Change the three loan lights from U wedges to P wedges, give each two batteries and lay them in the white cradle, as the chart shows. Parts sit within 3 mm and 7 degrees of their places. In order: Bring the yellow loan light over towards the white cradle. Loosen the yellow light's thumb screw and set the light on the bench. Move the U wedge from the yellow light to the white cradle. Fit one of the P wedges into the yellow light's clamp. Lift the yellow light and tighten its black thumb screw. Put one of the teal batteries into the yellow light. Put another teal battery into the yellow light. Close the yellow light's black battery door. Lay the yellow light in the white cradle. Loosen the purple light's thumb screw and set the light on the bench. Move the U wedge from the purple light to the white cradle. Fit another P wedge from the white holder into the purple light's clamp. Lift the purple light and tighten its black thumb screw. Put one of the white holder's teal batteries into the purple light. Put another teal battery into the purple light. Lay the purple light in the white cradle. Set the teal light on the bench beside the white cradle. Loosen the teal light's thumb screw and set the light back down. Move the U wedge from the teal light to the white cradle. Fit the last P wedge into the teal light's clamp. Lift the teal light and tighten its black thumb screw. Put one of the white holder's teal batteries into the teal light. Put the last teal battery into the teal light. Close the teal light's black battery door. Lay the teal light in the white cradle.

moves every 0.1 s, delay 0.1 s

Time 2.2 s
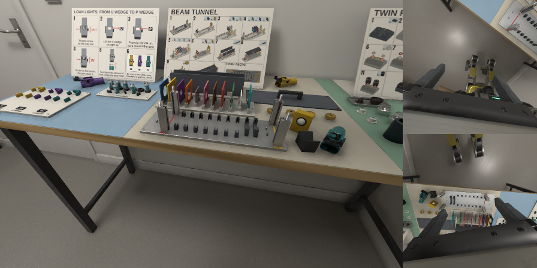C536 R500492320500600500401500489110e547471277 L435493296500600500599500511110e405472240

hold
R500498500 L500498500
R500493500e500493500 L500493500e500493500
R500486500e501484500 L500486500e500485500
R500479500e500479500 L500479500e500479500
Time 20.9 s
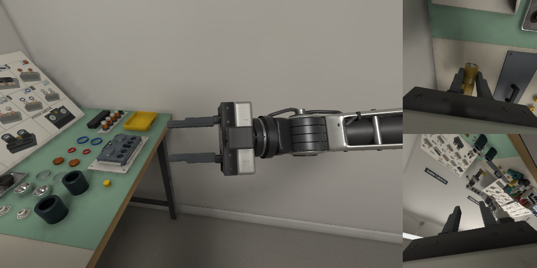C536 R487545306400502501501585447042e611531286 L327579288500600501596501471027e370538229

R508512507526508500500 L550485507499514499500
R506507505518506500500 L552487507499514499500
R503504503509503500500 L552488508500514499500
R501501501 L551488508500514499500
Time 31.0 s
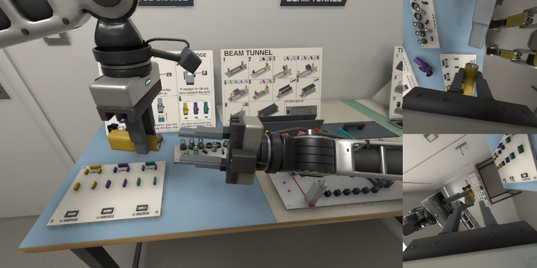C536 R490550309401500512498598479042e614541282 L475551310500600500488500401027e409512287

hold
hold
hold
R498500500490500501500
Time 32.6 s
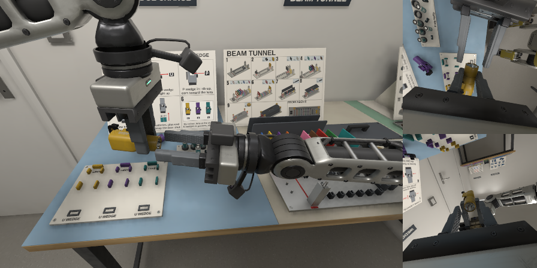C536 R481550310401498512488500401042e606548289 L475551310500600500488500401027e409512287

R497500500500500500460
R501500500500500500460
R501500500500500500466
R500500500
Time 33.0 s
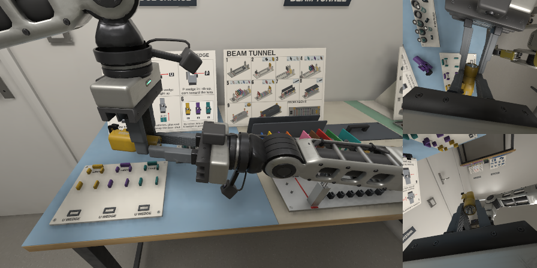C536 R478550310401498512488500401027e604552290 L475551310500600500488500401027e409512287

hold
hold
L500500500500500500530
hold
hold
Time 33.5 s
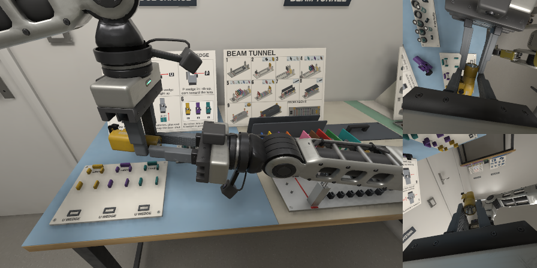C536 R478550310401498512488500401027e604552290 L475551310500600500488500401058e409512287

hold
R500499500512500499500
R500499500533501496500
R500500500547501494500
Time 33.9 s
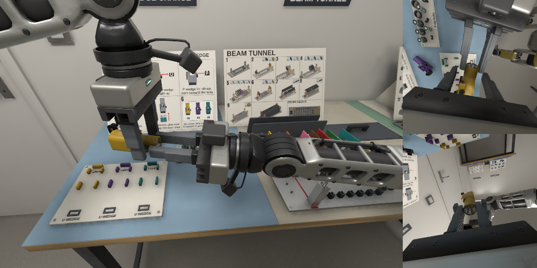C536 R478549310401498512488522403027e604552290 L475551310500600500488500401057e409512287

R500500500552501494500 L502500500500500501500
R500500501553501494500 L503501500
R501500500552501494500 L503501500500500501500
R500500500552501494500 L503501499501500501500
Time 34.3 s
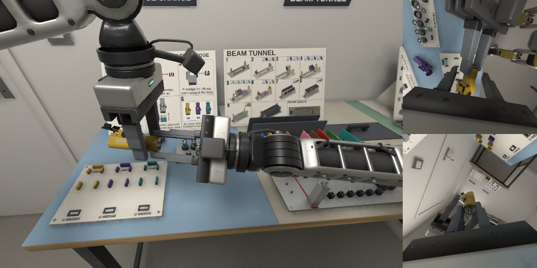C536 R478550310401498512491579439027e604551290 L476551310499600500488499401057e410512288

R500499500552501494500
R500500500540501496500 L502500499500500501500
R500500500520500498500 L501500500
hold
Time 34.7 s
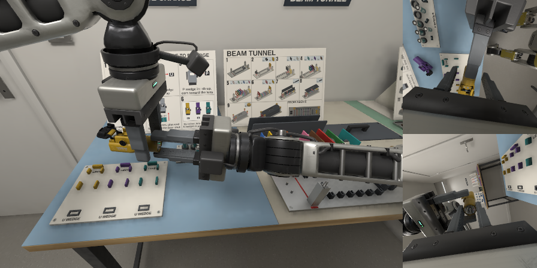C536 R478550310401498512498600499027e604551290 L477551310498600500488500401057e411511288

hold
hold
L500500500500500500460
L500500500500500500460
L500500500500500500460
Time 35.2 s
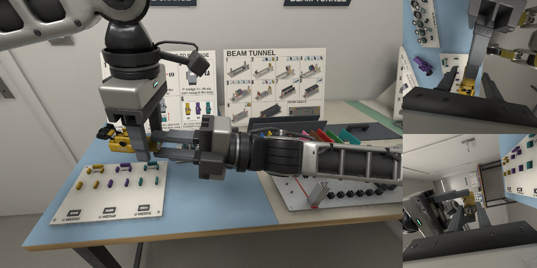C536 R478550310401498512498600500027e604551291 L477551310498600500488500401056e411511288

L500500500500500500472
hold
hold
R500500500500500500515
hold
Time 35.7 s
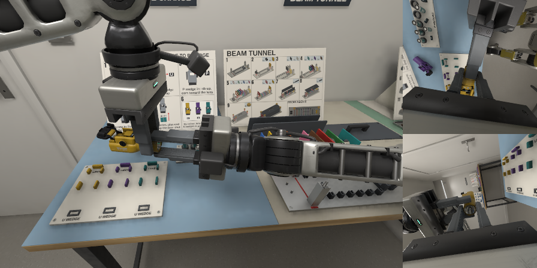C536 R478550310401498512498600500043e604551291 L477551310498600500488500401028e411511288

hold
R500500500
R507500499
R520500497
R530501496497500500500
